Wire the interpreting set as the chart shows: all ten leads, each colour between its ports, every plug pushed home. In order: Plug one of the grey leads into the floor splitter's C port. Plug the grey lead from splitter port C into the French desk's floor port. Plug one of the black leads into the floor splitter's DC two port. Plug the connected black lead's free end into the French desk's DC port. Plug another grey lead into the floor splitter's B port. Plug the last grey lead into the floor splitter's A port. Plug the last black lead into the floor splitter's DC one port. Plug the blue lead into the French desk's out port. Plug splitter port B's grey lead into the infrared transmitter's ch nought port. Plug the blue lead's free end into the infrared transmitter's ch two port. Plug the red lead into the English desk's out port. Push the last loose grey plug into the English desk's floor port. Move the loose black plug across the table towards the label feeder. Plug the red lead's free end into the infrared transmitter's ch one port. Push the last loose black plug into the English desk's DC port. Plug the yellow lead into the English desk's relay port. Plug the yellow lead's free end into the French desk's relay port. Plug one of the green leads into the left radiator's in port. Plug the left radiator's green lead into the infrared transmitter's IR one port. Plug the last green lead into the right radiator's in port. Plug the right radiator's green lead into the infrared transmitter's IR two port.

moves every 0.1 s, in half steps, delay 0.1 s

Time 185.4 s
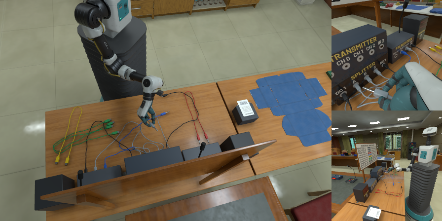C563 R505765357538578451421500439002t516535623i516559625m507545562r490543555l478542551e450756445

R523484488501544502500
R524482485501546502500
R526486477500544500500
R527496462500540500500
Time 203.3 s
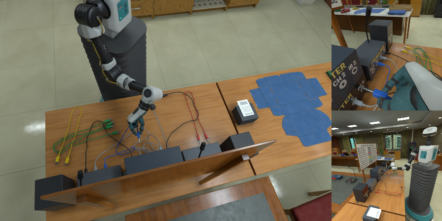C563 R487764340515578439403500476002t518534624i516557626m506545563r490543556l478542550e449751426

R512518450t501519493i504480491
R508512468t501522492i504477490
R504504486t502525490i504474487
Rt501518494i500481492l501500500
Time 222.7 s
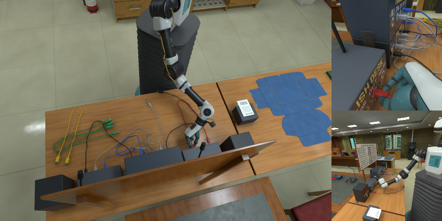C563 R566795338517579441404500473000t516537624i518559626m507545563r490543556l478542551e534746437

Rt500498500i499502500
Rt498496499i495504499
Rt499491500i498508499m500499503r500499502l500499501
Rt499491500i498508499m500499505r501497503l501497503
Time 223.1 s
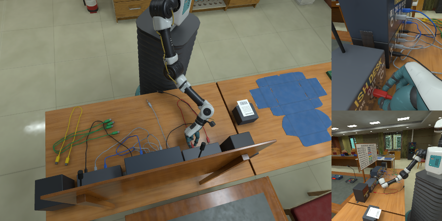C563 R566795339517579441404500473010t515530624i516566626m507544565r490542557l478541552e534746437

Rt499494501i499504500m500499504r500499505l501498505
Rt500498500m500500506r500499503l501499503
Rm500500505r500501505l500500502
Ri500499500m499500505r500499505l500500502
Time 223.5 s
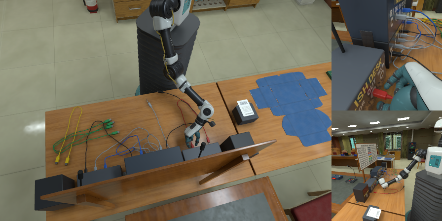C563 R566795339517579441404500473015t515526624i515568626m507543571r490541562l478539556e534746437

Rr500499505
Rm500500502r500500502
Rr500500501l501500502
R500494504
R498478513
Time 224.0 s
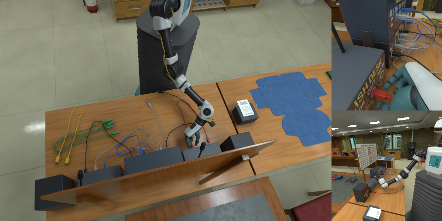C563 R566795339517579441404500473014t515526624i515568626m507543574r490540566l479539558e534746437

R494460526l500500501
R487446551l500500501
R480444572501500502500
R474446594506496503500
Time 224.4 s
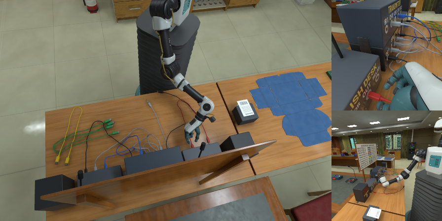C563 R564787347517579441404500472014t515526624i515568626m507543574r490540566l479539559e527750441

R470450599512492505500
R471464580519484510500
R475476555526478513500
R479488528532474517500
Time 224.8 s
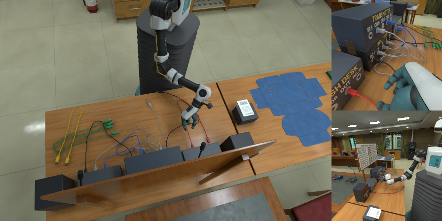C563 R559780362517586452407498464014t515526624i515568626m507543574r490540566l479539559e516755448

R483496514534474516500
R484498509534474516500
R484498509532474517500
R484498509532474517500
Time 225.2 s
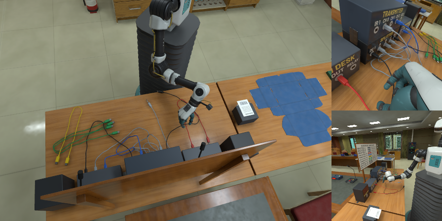C563 R555780365514596474415499448014t515526624i515568626m507543574r490540566l479539559e512753444

R484498509533474514500
R486500508532474512500
R484500509532472512500
R484500509532472512500
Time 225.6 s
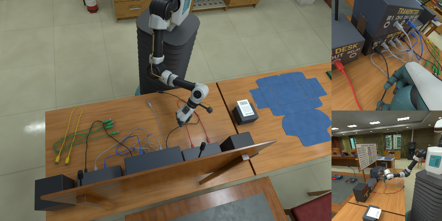C563 R552781367508600497425504434014t515526624i515568626m507543574r490540566l479539559e509750438

R484500509531470511500
R484500509532470508500
R484500509532470508500
R484500509532470508500
